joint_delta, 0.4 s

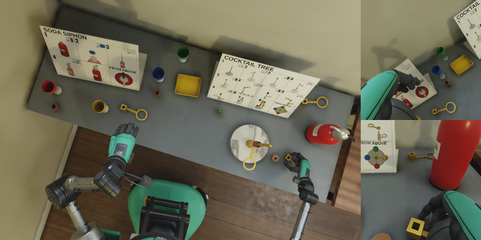R joints 8 72 -1 76 92 -40 18, 541 -553 22, 26 44 -86, 87 -50 1, 24, tips 15 20 124, 15 74 125, 6 44 74, -10 40 66, -21 39 60. L joints 113 36 -51 94 71 -115 47, 498 157 441, 0 0 -100, -100 0 0, 96, tips 15 12 123, 21 -106 124, 4 -106 125, -13 -107 122, -28 -104 102. Torso joints 222. Base. Camera 553 6 1414, 6 0 -100, 18 -98 1

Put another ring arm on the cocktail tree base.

R499497498500497504500493t500508499i500492499m500500499r500500500l501500500 B500500500
